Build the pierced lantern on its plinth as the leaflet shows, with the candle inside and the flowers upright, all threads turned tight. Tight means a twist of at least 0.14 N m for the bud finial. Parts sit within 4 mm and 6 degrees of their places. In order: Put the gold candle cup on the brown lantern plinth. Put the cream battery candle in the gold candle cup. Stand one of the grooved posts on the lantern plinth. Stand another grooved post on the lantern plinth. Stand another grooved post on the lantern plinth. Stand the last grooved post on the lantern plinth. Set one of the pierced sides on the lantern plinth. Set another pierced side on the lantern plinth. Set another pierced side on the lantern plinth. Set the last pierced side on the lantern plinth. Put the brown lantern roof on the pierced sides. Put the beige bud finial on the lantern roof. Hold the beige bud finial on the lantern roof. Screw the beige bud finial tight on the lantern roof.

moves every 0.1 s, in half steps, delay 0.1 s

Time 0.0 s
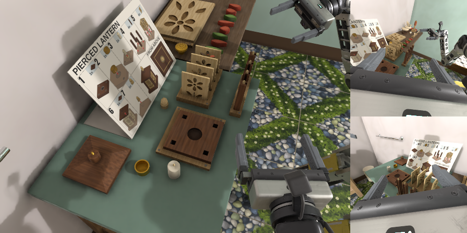C554 R579614418407514466463481591110e664665412 L545602314503513599600500497110e580655244

hold
B500500494
B500500480
B500500465
R501500502 L499500502 B500500460
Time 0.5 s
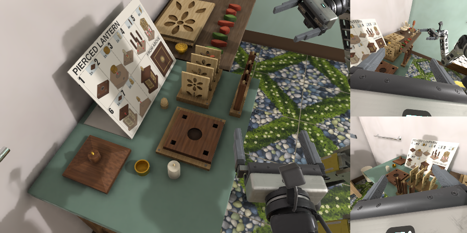C554 R583614420406514469467481592110e666665411 L544602318507513599600500493110e578655246

B500500468
L500500500 B500500485
R499500498 L501500498
hold
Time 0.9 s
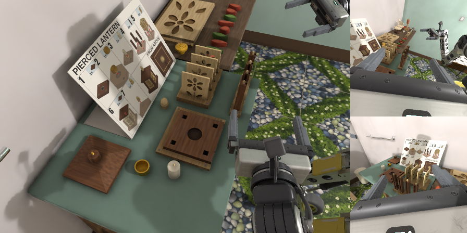C554 R591614425404514477474481595110e674665409 L544602326515513598599500485110e571655252

hold
hold
R487498502499502496460 L489510503498498499460
R472494504499506491460 L474524504494494500500
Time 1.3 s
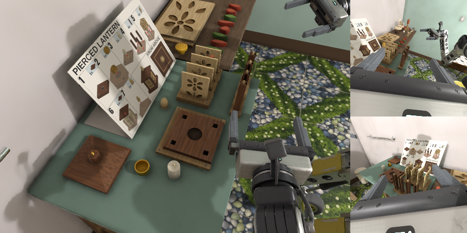C554 R590614425404514477474481595110e674665409 L544602325514513598599500486110e571655252

R450488508497512482460 L449544509488490498500
R431484508493516475462 L431560512484486499500
R423484506492518472500 L421570513480484498500
R424488502492520470500 L416574514480484498500
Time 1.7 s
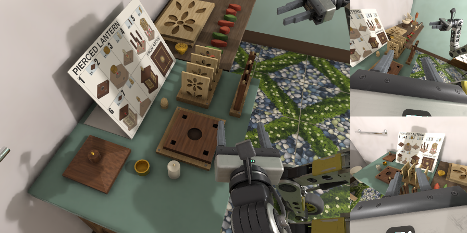C554 R577611426405528485481488597036e671657424 L532613328506523597600498494070e571655251

R434498490494522471500 L416574514480482498500e486492510
R446510479494522471500 L417574512479482500500e485492514
R465520470494518473500e470400558 L428564511482484499500e483490514
R479526466494516477500e464432535 L439554508484486499500e484490512
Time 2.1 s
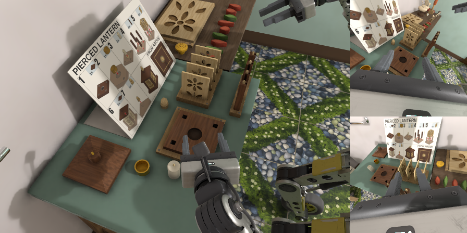C554 R564612423413549497494495600036e664633446 L513630330495538592600496507070e568653253

R485528462496514480500e451456525 L443550510485488500500
R489536455494514477500e424486510 L438554510485488500500
R494546446493516475500 L433560509484486499500
R495550436493518475500 L426564509482484499500
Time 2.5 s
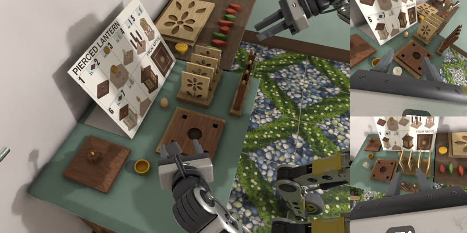C554 R561620413423563505505499600036e652623451 L500642332487549586599496517070e564650256

R493554429494518473500e377518471 L421570511480482498500
R494556425495518469500e383494473 L417572512480482498500
R496556425493520469500e394478470 L415572512479482500500
R498544439495516475500e420478474 L433566509484486499500
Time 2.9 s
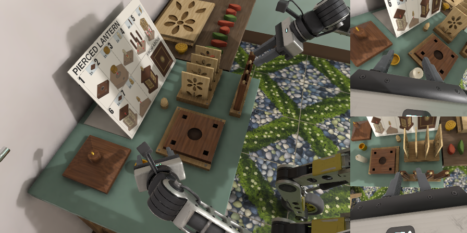C554 R560631397439578512520500598036e626626446 L482658334478561576596498529070e558646263

R499528462496510484500e453486482 L458558506490490499500
R501514484e480492490 L480540502494494500500
R500506494499500498500 L494516500
R501502498
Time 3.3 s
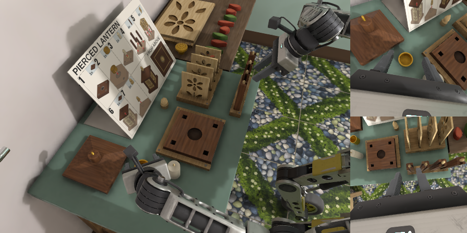C554 R560637390448584515527500596036e614623441 L474669335475567570594500535070e554642270

hold
hold
L499506504
L498518508
L494534513
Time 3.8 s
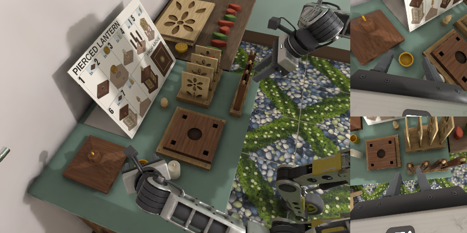C554 R560637390449585514526500596036e614623441 L474669335474567570594500535070e554642271

L491550516
L493548515
L498534508
L499518504
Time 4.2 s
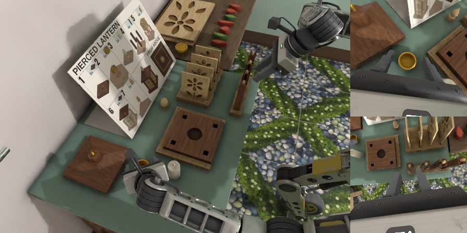C554 R560637390449585514526500596036e614623441 L472678338474567570594500535070e554642275

hold
hold
L501500498499498502460
L501500498500498500460
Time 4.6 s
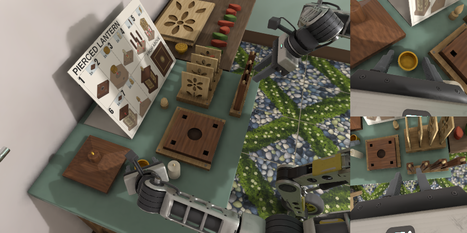C554 R560637390449585514526500596036e614623441 L472681339474567570594500535070e554642276

L500500500500500500460
L499500502500500500460
L500500500500500500490
L500490500500500500490
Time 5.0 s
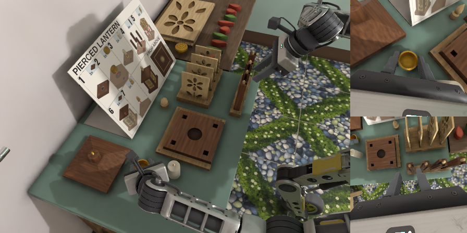C554 R560637390449585514526500596036e614623441 L472681339474567569593500536045e554643276

L500478500500500500490
L507464504
L521456515500498500500
L542464527500496500500e522528490
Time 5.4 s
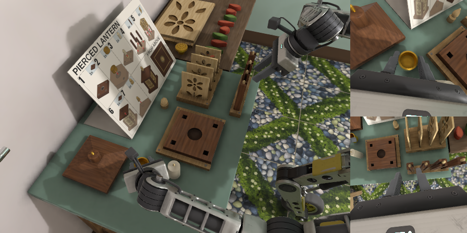C554 R560637390449585514526500596036e614623441 L473676339473567569593500536045e554642274

L562480542502492501500
L577490551502490501500
L580492554500490500500
L580492554501492498500
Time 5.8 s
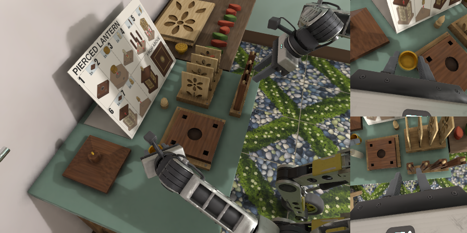C554 R560637390449585514526500596036e614623441 L485671348469567568591501541045e561651272

L580492554501492498500
L577494551500492500500e535530521
L573498548500492500500
L559504539500494500500
